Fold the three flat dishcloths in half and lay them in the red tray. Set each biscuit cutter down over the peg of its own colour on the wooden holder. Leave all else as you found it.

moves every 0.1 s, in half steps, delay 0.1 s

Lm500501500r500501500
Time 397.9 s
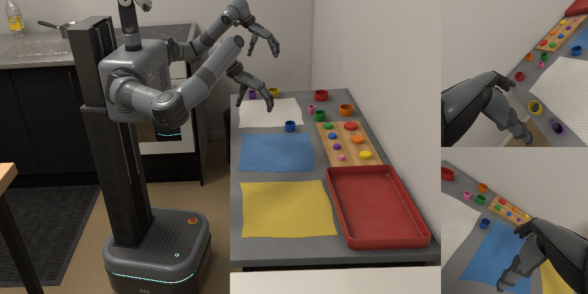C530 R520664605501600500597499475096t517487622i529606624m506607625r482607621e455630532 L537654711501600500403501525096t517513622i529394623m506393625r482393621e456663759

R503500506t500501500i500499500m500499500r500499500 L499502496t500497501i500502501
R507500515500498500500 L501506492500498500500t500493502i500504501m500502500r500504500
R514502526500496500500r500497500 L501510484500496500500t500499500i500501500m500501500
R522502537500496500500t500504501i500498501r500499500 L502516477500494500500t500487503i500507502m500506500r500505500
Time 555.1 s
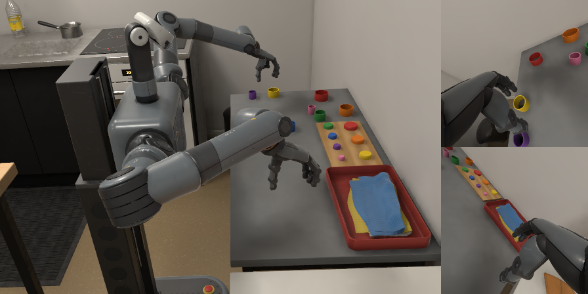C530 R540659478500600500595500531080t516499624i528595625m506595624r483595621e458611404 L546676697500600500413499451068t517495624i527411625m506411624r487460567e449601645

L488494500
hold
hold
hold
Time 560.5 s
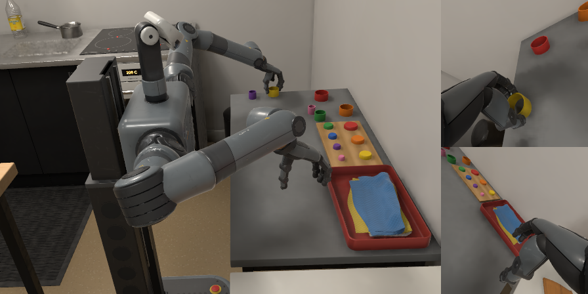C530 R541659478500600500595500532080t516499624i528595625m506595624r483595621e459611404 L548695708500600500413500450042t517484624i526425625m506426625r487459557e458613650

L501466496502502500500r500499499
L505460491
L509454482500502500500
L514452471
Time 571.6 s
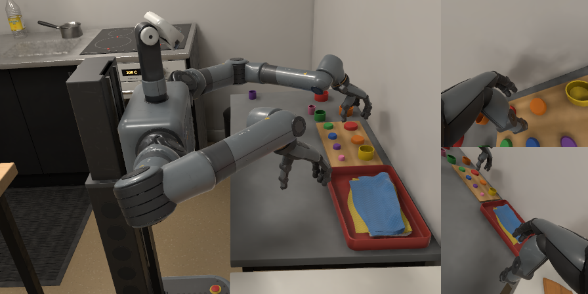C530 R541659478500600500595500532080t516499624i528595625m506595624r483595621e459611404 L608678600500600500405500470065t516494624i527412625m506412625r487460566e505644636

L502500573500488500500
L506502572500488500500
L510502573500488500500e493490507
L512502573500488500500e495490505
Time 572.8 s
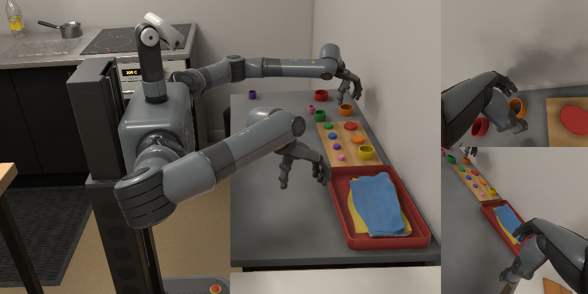C530 R541659478500600500595500532080t516499624i528595625m506595624r483595621e459611404 L615683645499600500416499446066t516494624i527412625m506412625r487460566e504643637

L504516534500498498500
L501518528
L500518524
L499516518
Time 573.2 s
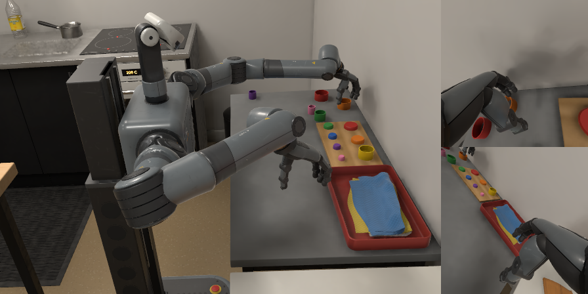C530 R541659478500600500595500532080t516499624i528595625m506595624r483595621e459611404 L616687651500600500416500446066t516494624i527412625m506412625r487460566e504644637

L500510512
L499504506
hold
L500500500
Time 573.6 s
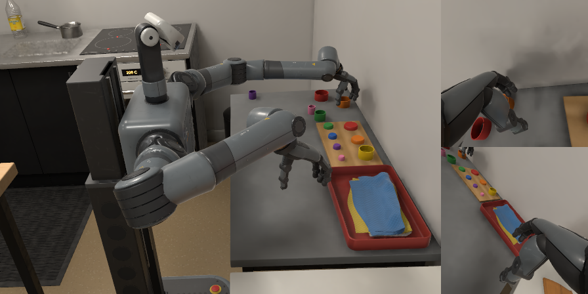C530 R541659478500600500595500532080t516499624i528595625m506595624r483595621e459611404 L616688652500600500416500446066t516494624i527412625m506412625r487460566e504645637

hold
L500500500
L501498504500498500500
L499496508500496500500
L500496512500494500500
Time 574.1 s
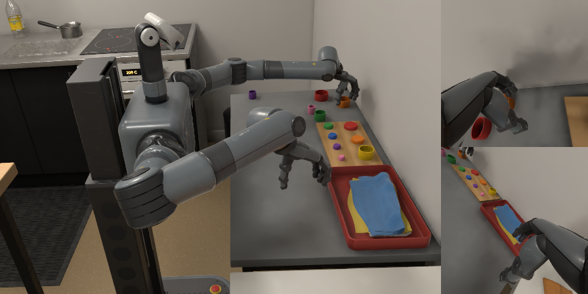C530 R541659478500600500595500532080t516499624i528595625m506595624r483595621e459611404 L616687653500600500417500444066t516494624i527412625m506412625r487460566e504645637

L501496518500494500500
L502496524500492500500
L503496528500490500500
L503496528500488500500
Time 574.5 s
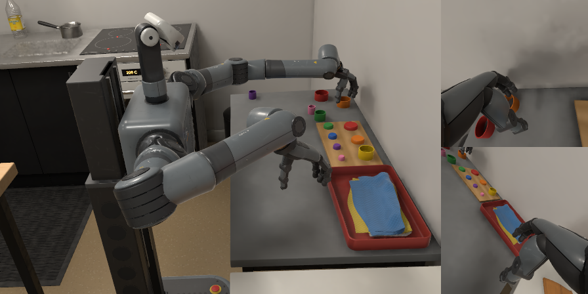C530 R541659478500600500595500532080t516499624i528595625m506595624r483595621e459611404 L617687659500600499421499439066t516494624i527412625m506412625r487460566e506644635

L503498528502490500500
L503500528502490500500
L505502528500492500500
L506506525500494500500
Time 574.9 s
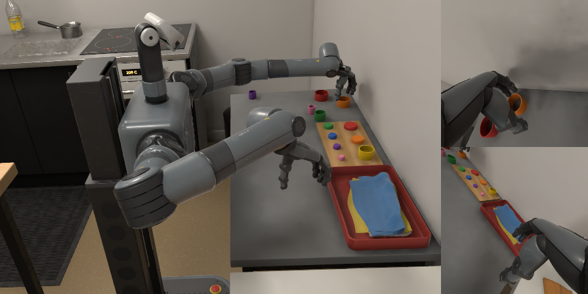C530 R541659478500600500595500532080t516499624i528595625m506595624r483595621e459611404 L617687665500600500425499434066t516494624i527412625m506412625r487460566e509644632

L504508526500494500500
L503506520502494500500
L503504516502494500500
L502506512
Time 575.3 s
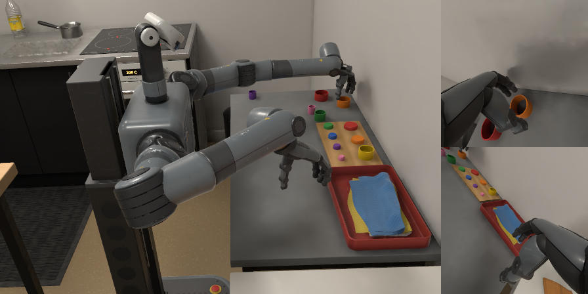C530 R541659478500600500595500532080t516499624i528595625m506595624r483595621e459611404 L618688669499600500428500431066t516494624i527412625m506412625r487460566e512644629

L501504508
L501502504
hold
hold
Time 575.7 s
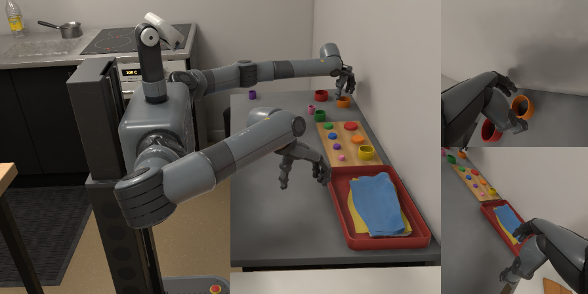C530 R541659478500600500595500532080t516499624i528595625m506595624r483595621e459611404 L618689670500600500428500431066t516494624i527412625m506412625r487460566e513645628

hold
L500500502
L501502504
L501506504500498498500
L501508506
L501508508
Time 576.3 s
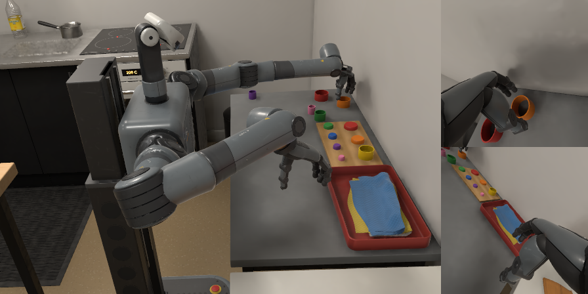C530 R541659478500600500595500532080t516499624i528595625m506595624r483595621e459611404 L619690670500600500429500430066t516494624i527412625m506412625r487460566e513645627

L503508506
L503508504
L500510502
L500512502
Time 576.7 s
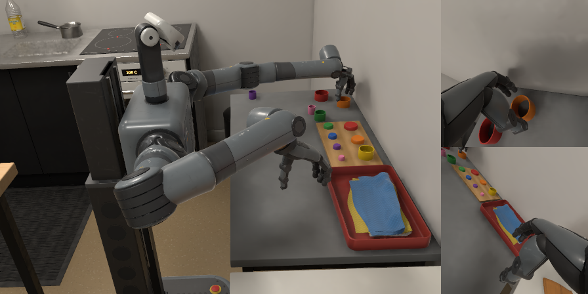C530 R541659478500600500595500532080t516499624i528595625m506595624r483595621e459611404 L619692671500600500429500430066t516494624i527412625m506412625r487460566e515645625

L500512502
L500510500
L498512500
L500512500
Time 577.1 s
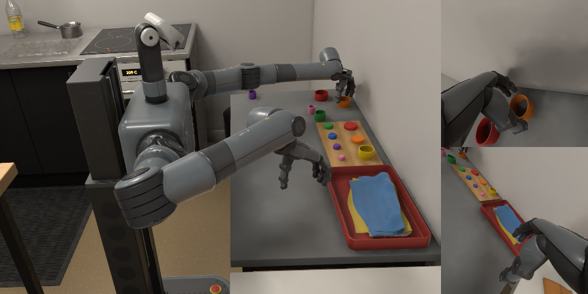C530 R541659478500600500595500532080t516499624i528595625m506595624r483595621e459611404 L619694672500600500429500430066t516494624i527412625m506412625r487460566e515647625

L500510500
L500508500
L500508500
hold
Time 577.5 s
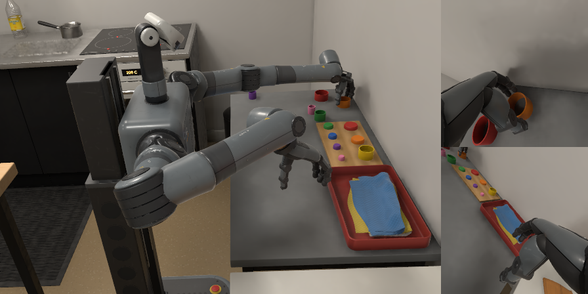C530 R541659478500600500595500532080t516499624i528595625m506595624r483595621e459611404 L619697672500600500429500430066t516494624i527412625m506412625r487460566e515647624

L500502500
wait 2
Lm500501500
Lt500497500i500504500m500505500
hold
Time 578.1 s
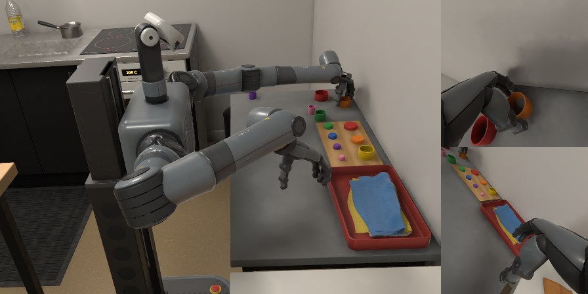C530 R541659478500600500595500532080t516499624i528595625m506595624r483595621e459611404 L619697672500600500429500430065t516494624i527413625m506413625r487460566e515648624

Li500504500m500505500
Lt500497500i500504500m500505500
Lt500497500i500505500m500505500
Lt500497500m500505500
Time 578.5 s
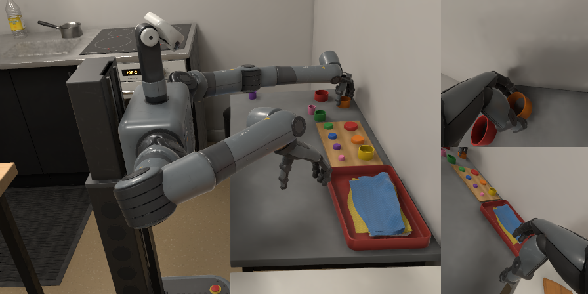C530 R541659478500600500595500532080t516499624i528595625m506595624r483595621e459611404 L619697672500600500429500430055t517490624i527418625m506420625r487460566e515647624

Lt500497500i500505500m500505500
Lt500496500i500505500m500505500
Lt500501500i500505500m500505500
Lt500499500i500501500m500501500
Lt501494499i500502499m500502499r500500499
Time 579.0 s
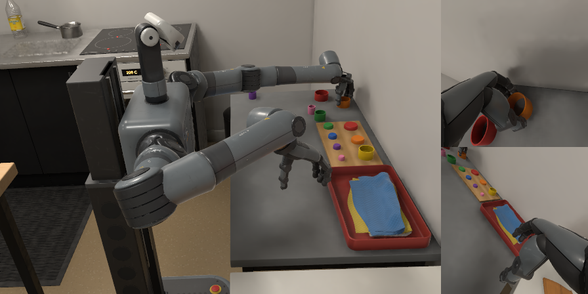C530 R541659478500600500595500532080t516499624i528595625m506595624r483595621e459611404 L619697672500600500429500430050t516490624i526423625m506425625r487460566e515647624

Lt501488499i500503499m500502499r500500497
Lt501488499i500504499m500504498
Lt501488499i499507499m500506498r500500497
Lr500500497
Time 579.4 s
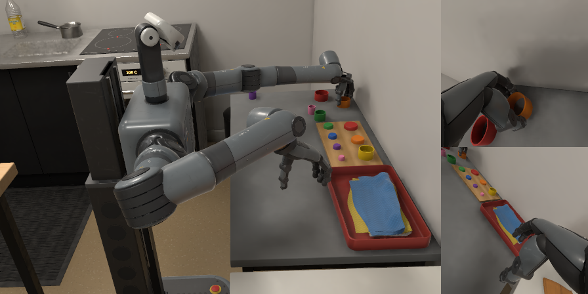C530 R541659478500600500595500532080t516499624i528595625m506595624r483595621e459611404 L619697672500600500429500430048t517488624i526422624m506425624r487460564e515647624

Lm500506499
Lr500500497
hold
Lt500489499r500499497
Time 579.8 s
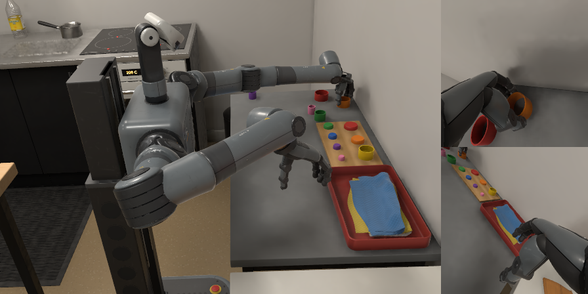C530 R541659478500600500595500532080t516499624i528595625m506595624r483595621e459611404 L619697672500600500429500430048t517488624i526423624m506425624r487460560e515648624

hold
hold
L500494500r500499499
L500488500
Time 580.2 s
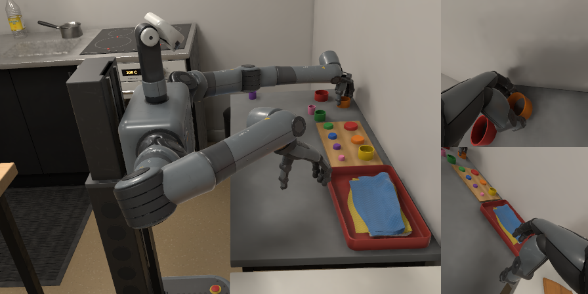C530 R541659478500600500595500532080t516499624i528595625m506595624r483595621e459611404 L619697672500600500429500430048t516488623i526423624m506425624r487459558e515647624

L500480500
L500476498498502500500t501489499r500499499
L500470498
L500466498
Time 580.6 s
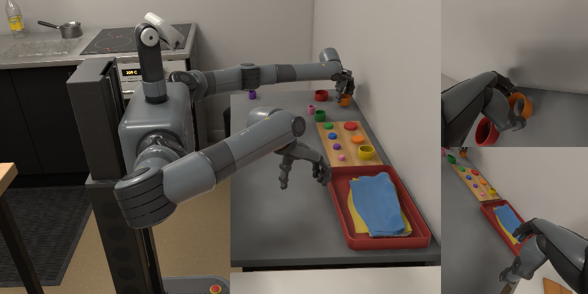C530 R541659478500600500595500532080t516499624i528595625m506595624r483595621e459611404 L619692671500600499428500431048t516488623i526423624m506425624r486458557e515645625

L498460490e488478516
L495456483500502500500
L493456471500504500500
L492462463500504500500
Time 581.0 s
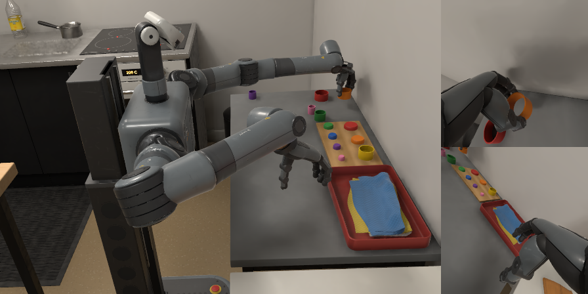C530 R541659478500600500595500532080t516499624i528595625m506595624r483595621e459611404 L619684669500600500427500431048t516488623i526423624m506425624r486457557e512641630

L493470457500508500500
L492482453500510502500
L491488447498512500500
L491492443498514500500
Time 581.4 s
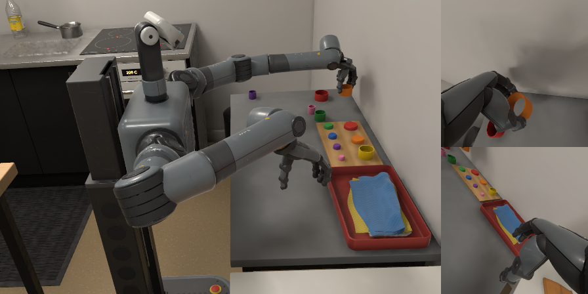C530 R541659478500600500595500532080t516499624i528595625m506595624r483595621e459611404 L617678659500600500423500436048t516488623i526423624m506425624r486457557e507641635

L490492439500514500500
L489492435500512500500
L489494433498512500500
L489494433498514502500
